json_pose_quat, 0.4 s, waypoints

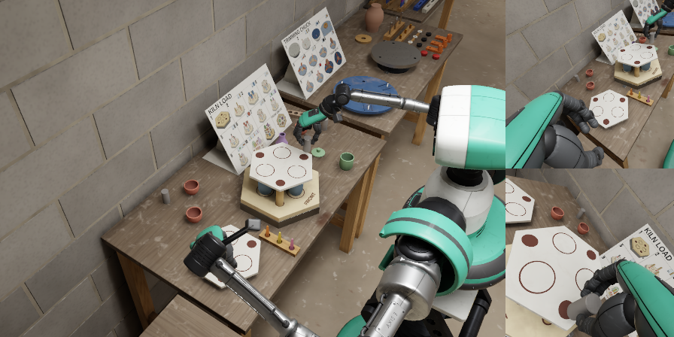R 559 -272 235, -1 1 -100, 86 51 -1, 21, tips 15 28 124, 24 64 125, 7 64 125, -10 43 55, -22 41 51. L 375 417 457, -18 -29 -94, -86 50 1, 26, tips 15 -26 124, 24 -67 125, 6 -68 125, -10 -40 66, -21 -39 60. Base. Camera -38 897 1322, 43 -59 -68, -82 -58 -1
{"right": {"position": [0.559, -0.272, 0.235], "rotation": [0.005, -0.494, -0.869, 0.000], "gripper": 0.021, "thumb": [0.015, 0.028, 0.124], "index": [0.024, 0.064, 0.125], "middle": [0.007, 0.064, 0.125], "ring": [-0.010, 0.043, 0.055], "little": [-0.022, 0.041, 0.051]}, "left": {"position": [0.375, 0.417, 0.457], "rotation": [0.155, 0.492, -0.853, 0.082], "gripper": 0.026, "thumb": [0.015, -0.026, 0.124], "index": [0.024, -0.067, 0.125], "middle": [0.006, -0.068, 0.125], "ring": [-0.010, -0.040, 0.066], "little": [-0.021, -0.039, 0.060]}, "base": [0.000, 0.000, 0.000]}

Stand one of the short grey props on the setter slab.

{"right": {"position": [0.561, -0.268, 0.227], "rotation": [0.003, -0.495, -0.869, -0.002], "gripper": 0.006, "thumb": [0.017, 0.042, 0.120], "index": [0.023, 0.057, 0.123], "middle": [0.006, 0.057, 0.122], "ring": [-0.010, 0.043, 0.056]}, "left": {"position": [0.374, 0.416, 0.457], "index": [0.024, -0.068, 0.125], "ring": [-0.010, -0.041, 0.065], "little": [-0.022, -0.039, 0.060]}}
